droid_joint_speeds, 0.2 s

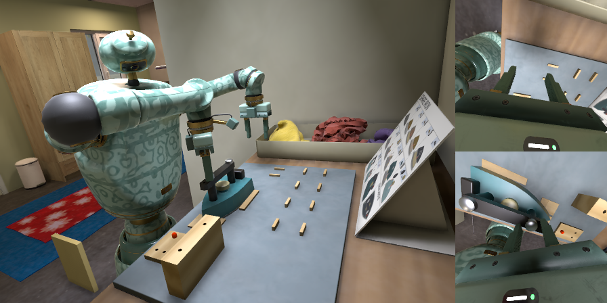R joints 118 33 -96 117 -111 104 17, 436 -106 948, 0 0 -100, 55 -83 0, 38. L joints 119 59 -98 122 137 -111 8, 439 251 952, -1 0 -100, 100 -1 -1, 60. Torso joints 224. Base. Camera 824 -659 1226, -48 82 -31, 88 46 -13

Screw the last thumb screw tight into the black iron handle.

[0.15, -0.02, -0.16, -0.01, 0.16, -0.18, -1.98, 0.66, 0.00, 0.00, 0.00, 0.00, 0.00, 0.00, 0.00, 0.45, 0.000, 0.000, 0.000, 0.00]
